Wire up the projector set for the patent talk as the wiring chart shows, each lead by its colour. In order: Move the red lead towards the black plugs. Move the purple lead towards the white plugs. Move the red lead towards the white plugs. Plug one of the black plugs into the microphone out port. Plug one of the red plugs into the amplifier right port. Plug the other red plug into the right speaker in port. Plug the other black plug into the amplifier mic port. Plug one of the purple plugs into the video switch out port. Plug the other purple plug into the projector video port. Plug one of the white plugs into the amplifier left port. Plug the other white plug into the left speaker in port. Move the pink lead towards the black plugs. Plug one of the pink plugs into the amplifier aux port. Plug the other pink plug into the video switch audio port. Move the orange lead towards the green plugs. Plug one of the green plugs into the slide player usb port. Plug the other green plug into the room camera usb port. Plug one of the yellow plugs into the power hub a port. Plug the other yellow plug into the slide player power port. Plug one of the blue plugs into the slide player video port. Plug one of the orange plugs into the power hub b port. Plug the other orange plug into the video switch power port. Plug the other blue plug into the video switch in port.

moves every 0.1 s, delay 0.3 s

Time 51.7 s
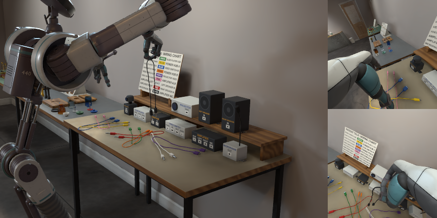C515 R483574795486598515572500569000t524548634i528564637m509556578e509501661 L407620875521597515558500419084t521514652i522375654m508445593e299550848

hold
hold
R501500499
R504500496
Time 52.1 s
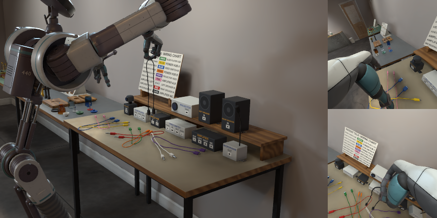C515 R483574795486598515572500569000t524548634i528564637m509556578e509501661 L407620875521597515558500419084t521514652i522375654m508445593e299550848

R510501491
R519501483
R528502474e505507467
R538502465500501500500
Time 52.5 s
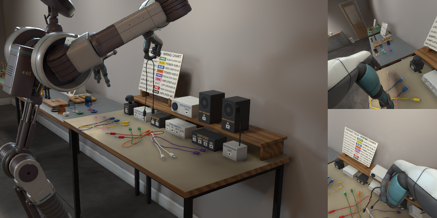C515 R484574794486598515572500569000t524548634i528564637m509556578e509502659 L406620875521597515558500419084t521514652i522375654m508445593e299550848

R544503459
R547504457e505520448
R548504457t503515491i504484488e502520448
R548503457t503518489i504482486m500500501e499519451
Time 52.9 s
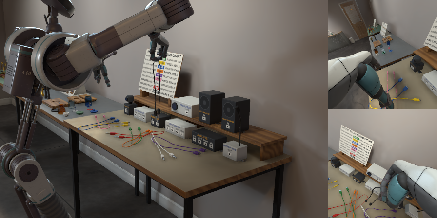C515 R495575784486598515573500569000t524548634i528564637m509556578e512506643 L407620875521597515558500418084t521514652i522375654m508445593e299550848

R548504456t504521487i505480484e497519451
R547502457t504523485i505477482e495518455
R547503456499501500500t505525483i506475480e494518459
R547505456499501500500t505528481i506473477e494522460
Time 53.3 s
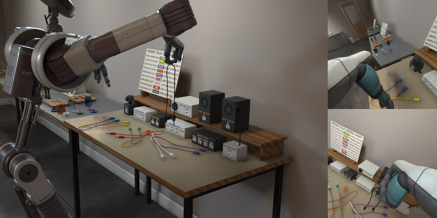C515 R514577766486598515573500569000t524548634i528564637m509556578e512514622 L407620875521597515558500419084t521514652i522375654m508445593e298550848

R548503457e493521464
R548503457e492519467
R548503457i506473477e491517469
R547503456500501500500e491517472
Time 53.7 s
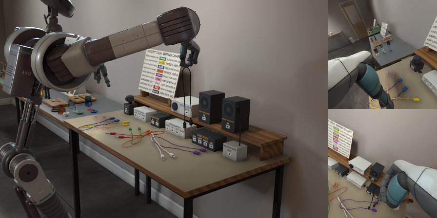C515 R533578749486598515573500568000t524548634i528564637m509556579e509523606 L406620875521597515558500418084t521514652i522375654m508445593e298550848

R547504456e492516475
R546505457e492515478
R544508457e493514482
R536522459499501500500e493517482
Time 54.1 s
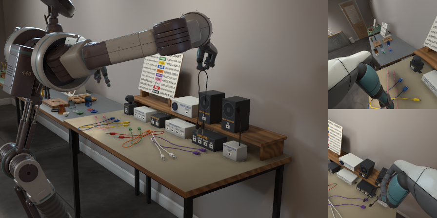C515 R552579732486598515573500568000t524548634i528564637m509556579e505530594 L406620875521597515558500419084t521514652i522375654m508445593e298550848

R525537462e492520480
R509550472500501499500e492521481
R496557479500502499500t505526482i506474478e491521481
R487560484t504523485i505477482m500500499e492519484
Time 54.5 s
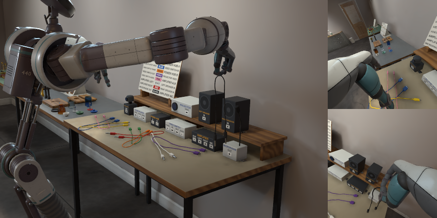C515 R568585715485598515574501567000t524548634i528564637m509556579e502536586 L407620875521597515558500418084t521514652i522375654m508445593e298550848

R484559485t503519488i504481485m500501498
R482561484500501500500t502516491i503484488
R480558481t502514492i503485490m500500499
R477556478500501500500m500499501
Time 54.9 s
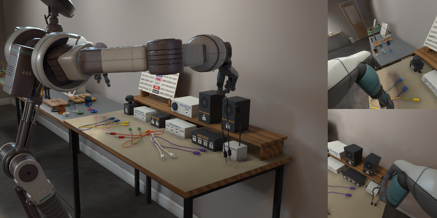C515 R567608706486598516575500566000t524548634i528564637m509556578e499544580 L407620875521597515558500419084t521514652i522375654m508445593e299550848

R475554475500501500500
R472552474
R471551473500501500500
R471550473500501500500
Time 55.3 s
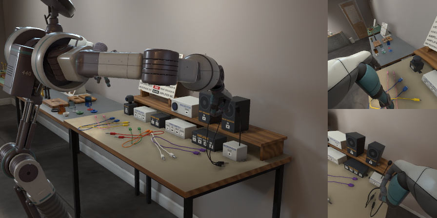C515 R559631699487598516576500565000t524548634i528564637m509556577e494552572 L407620875521597515558500419084t521514652i522375654m508445593e298550848

R471549472500501500500
R469548470500501500500
R467547469
R466544467500501500500
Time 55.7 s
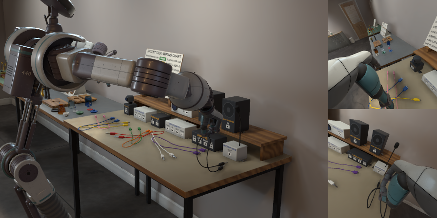C515 R547651688487598516577500564000t524548634i528564637m509556578e487559564 L406620875521597515558500419084t521514652i522375654m508445593e298550848

R465541466
R463539465500501500500
R464538466500501501500e478505484
R468534470500501501500
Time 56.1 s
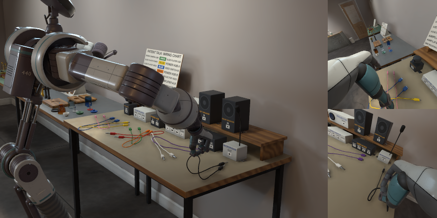C515 R534669675488598516578500563000t524548634i528564637m509556578e478562557 L407620875521597515558500419084t521514652i522375654m508445593e298550848

R474529475
R482519484
R488513489
R494506495
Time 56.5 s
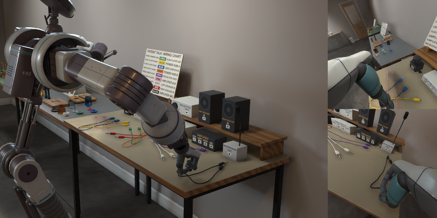C515 R521684663487598517579500562000t524548634i528564637m509556578e471563551 L406620875521597515558500419084t521514652i522375654m508445593e298551848

hold
hold
hold
hold
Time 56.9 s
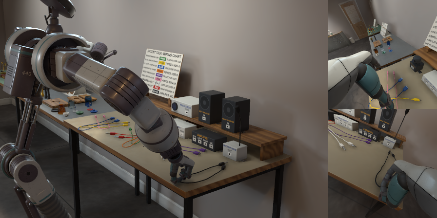C515 R516688659487598517579500562000t524548634i528564637m509556578e469564550 L407620875521597515558500419084t521514652i522375654m508445593e298551848

hold
R501500500500501500500
hold
R501500500
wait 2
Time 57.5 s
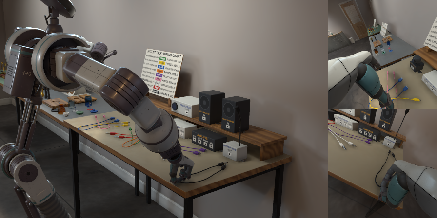C515 R516688659487598517579500561000t524548634i528564637m509556578e469564550 L407620875521597515558500419084t521514652i522375654m508445593e298551848

hold
hold
Rt502511493i503489491m500500502
Rt501500498i500502496m500499506e503497502
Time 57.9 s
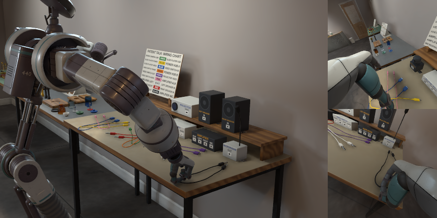C515 R516688659487598517579500561000t524548634i528564637m509556578e469564551 L407620875521597515558500419084t521514652i522375654m508445593e298551848

Rt500487500i498517498m500497509
Rt500482500i497522499m500499512
Rt500482501i497520501
Rt500491500i499509501m500501506
hold
R500500500
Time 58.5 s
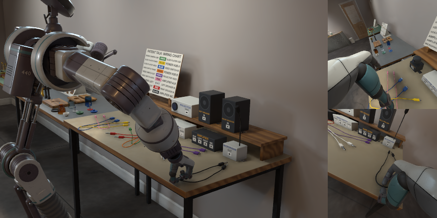C515 R516688659487598517579500561012t524535633i526581635m509553589e470563551 L406620875521597515558500419084t521514652i522375654m508445593e299550848

hold
hold
hold
hold
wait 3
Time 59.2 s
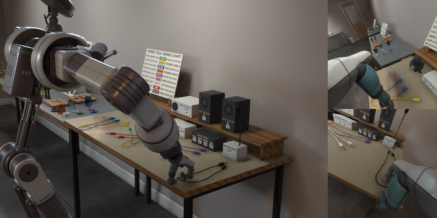C515 R516688659487598517579500561020t524530633i525587635m509554593e470563551 L407620875521597515558500419084t521514652i522375654m508445593e299550848

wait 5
R500497500
R500494500
R500486500
R500477500
R499470500
R500468500
R499472501
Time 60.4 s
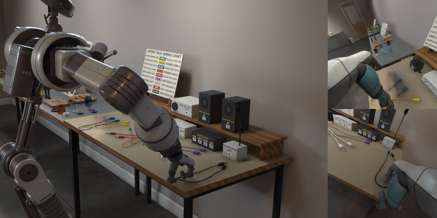C515 R517684659487598517579500561020t524530633i525587635m509554593e467562549 L407620875521597515558500419084t521514652i522375654m508445593e299550848

R500480500
R500489500
R501496500
hold
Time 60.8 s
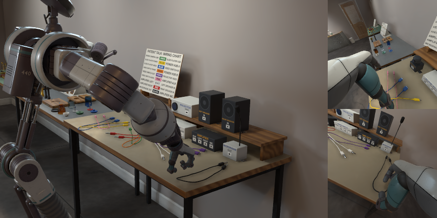C515 R516673659487598517579500561020t524530633i525587635m509554593e461559545 L406620875521597515558500419084t521514652i522375654m508445593e299550848

hold
hold
R502497501500502500500 L503502497500501500500t500497501i499504501
R505494501500506500500 L508505492500502500500t500494501i499507500
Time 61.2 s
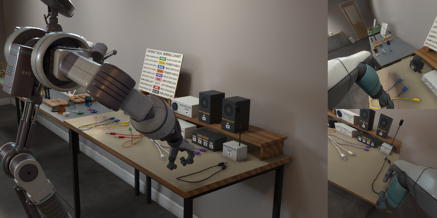C515 R516671659487598517579500561020t524530633i525587635m509554593e460559545 L407620875521597515558500419084t521514652i522375654m508445593e299550848

R510490502500512500500 L516510484500505500500t500490501i500510500
R514486503500517500500 L524515476500507500500t500489500i500509499
R519480504501523500500 L532519468499509501500t500489500i500509499
R523475505501527500500 L537522463499510501500t500490500i500509500
